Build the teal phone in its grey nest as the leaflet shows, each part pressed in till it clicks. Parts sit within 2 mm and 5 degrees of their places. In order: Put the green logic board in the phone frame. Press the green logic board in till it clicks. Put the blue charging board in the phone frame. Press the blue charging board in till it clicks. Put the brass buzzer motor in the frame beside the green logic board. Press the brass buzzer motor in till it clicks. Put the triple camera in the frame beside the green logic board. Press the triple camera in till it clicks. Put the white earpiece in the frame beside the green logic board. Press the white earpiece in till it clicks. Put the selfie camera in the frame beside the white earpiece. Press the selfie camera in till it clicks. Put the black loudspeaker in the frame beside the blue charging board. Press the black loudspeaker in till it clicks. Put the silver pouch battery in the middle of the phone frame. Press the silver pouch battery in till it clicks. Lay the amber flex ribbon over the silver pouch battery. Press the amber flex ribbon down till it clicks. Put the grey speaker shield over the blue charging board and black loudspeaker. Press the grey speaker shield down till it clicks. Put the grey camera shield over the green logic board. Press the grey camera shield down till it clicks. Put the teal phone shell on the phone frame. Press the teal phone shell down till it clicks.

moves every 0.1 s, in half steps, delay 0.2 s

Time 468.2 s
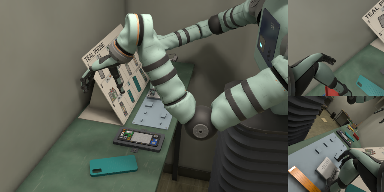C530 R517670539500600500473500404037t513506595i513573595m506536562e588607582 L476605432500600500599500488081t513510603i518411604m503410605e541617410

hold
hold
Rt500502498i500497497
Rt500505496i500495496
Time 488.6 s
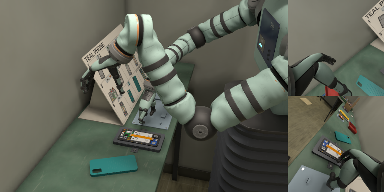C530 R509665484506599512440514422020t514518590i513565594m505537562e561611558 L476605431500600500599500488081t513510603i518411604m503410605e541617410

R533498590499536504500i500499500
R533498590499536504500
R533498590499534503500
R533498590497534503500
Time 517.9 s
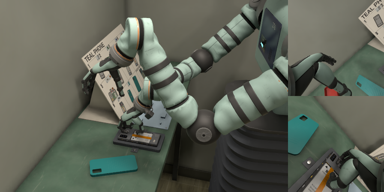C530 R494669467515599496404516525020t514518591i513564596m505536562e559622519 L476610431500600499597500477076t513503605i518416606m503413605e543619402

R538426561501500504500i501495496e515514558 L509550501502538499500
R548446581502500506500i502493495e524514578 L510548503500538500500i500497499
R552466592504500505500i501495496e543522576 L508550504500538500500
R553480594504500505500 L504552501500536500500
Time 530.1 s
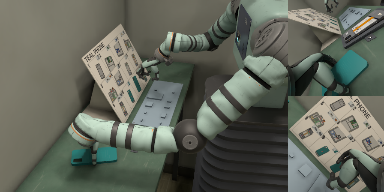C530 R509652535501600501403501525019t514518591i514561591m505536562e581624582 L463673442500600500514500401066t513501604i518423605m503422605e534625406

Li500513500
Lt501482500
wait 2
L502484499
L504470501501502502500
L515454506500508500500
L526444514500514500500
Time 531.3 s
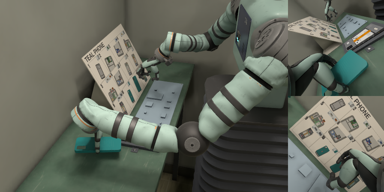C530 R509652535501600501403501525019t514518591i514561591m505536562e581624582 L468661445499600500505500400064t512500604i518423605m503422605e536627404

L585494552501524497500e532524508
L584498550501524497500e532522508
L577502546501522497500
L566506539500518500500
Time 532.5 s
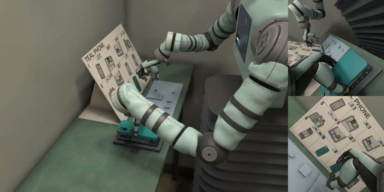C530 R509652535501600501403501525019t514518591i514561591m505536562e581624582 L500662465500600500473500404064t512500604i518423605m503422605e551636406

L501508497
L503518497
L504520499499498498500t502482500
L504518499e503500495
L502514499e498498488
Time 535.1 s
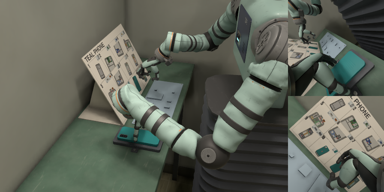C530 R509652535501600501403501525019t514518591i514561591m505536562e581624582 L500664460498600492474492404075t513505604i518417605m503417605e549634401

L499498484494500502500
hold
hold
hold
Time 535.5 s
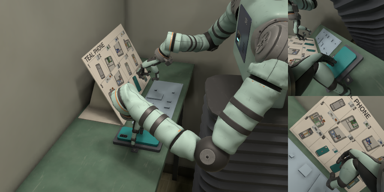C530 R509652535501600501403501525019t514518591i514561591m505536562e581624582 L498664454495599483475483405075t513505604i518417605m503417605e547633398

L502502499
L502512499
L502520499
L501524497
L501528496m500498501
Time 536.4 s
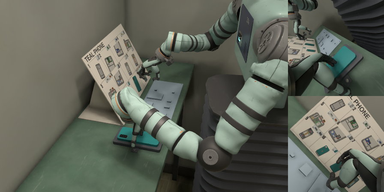C530 R510652535501600501403500525019t514518591i514561591m505536562e581624582 L498666455496599487474486404073t513505604i518418605m503419604e549633398

Li500498500m500495501
Lm500494501
Li500497500
Lm500493502
L501512497m500492502
L501492497
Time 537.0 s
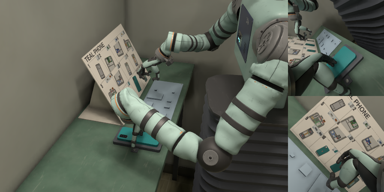C530 R509652535501600501403500525019t514518591i514561591m505536562e581624582 L498666455496599488474487404073t513505604i518418605m503419605e549633398

L501464497t499504500i500495499m501488501
L501436497t500506499i500495499m501488499
L500418494t500505499m500497499e463468479
L499412485m500502499e460462476
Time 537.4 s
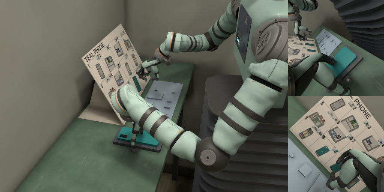C530 R509652535501600501403501525019t514518591i514561591m505536562e581625582 L498661454496599484475484405081t513507604i518413605m504410606e545631395

L494428475
L485456461
L483476457
L487490462
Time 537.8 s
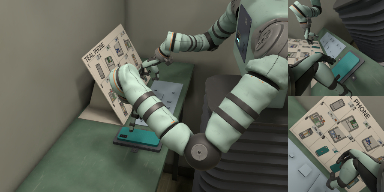C530 R509652535501600501403501525019t514518591i514561591m505536562e581624582 L497646451495598483475482405081t513510603i518411604m504410605e539625390

L492496475
hold
hold
hold
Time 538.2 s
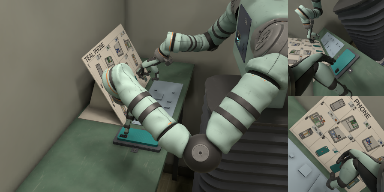C530 R509652535501600501403501525019t514518591i514561591m505536562e581624582 L494644443495599483474483405081t513510603i518411604m504410605e538621385

hold
hold
hold
hold
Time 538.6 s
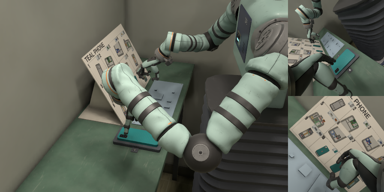C530 R509652535501600501403501525019t514518591i514561591m505536562e581624582 L494643443495598483474483405081t513510603i518411604m504410605e538621385

hold
hold
hold
L502498499
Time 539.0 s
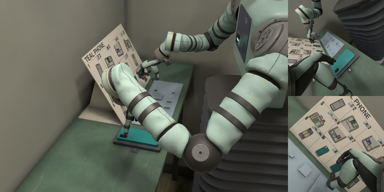C530 R509652535501600501403501525019t514518591i514561591m505536562e581624582 L494644443495598483474483405081t513510603i518411604m504410605e538621385

hold
hold
hold
hold
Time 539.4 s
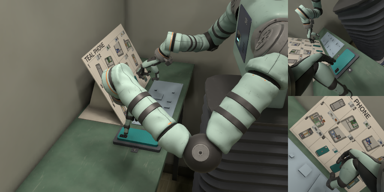C530 R509652535501600501403501525019t514518591i514561591m505536562e581624582 L494644443495598483474483405081t513510603i518411604m504410605e538621385

done
